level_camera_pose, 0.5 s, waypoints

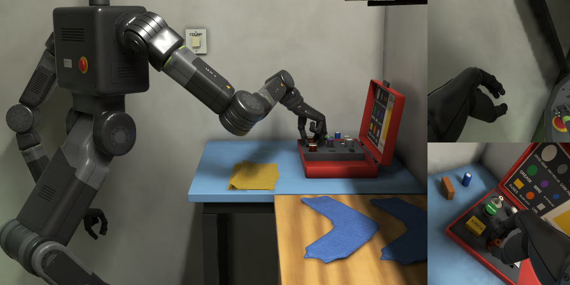R 306 428 1894, 3 100 2, 99 -3 10, 10, tips 14 31 125, 24 56 126, 7 57 125, -10 43 56, -22 42 51. L -434 786 2050, 18 96 21, -63 28 -72, 16, tips 15 -31 124, 23 -62 125, 7 -63 125, -10 -40 66, -21 -39 59. Base. Camera 1274, -1 22 98, 100 2 0
R577607723503600502599497510010t500500500i500500500m500500500r500500500l500500500 L391697762518596521437528428016t500500500i500500500m500500500r500500500l500500500 B500500500

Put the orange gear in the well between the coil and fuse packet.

R577607723502600502599497510024t501495500i500510499m500507500r500497503l500499504 L391697762518596521437528428017t500500501i500500499m500499500
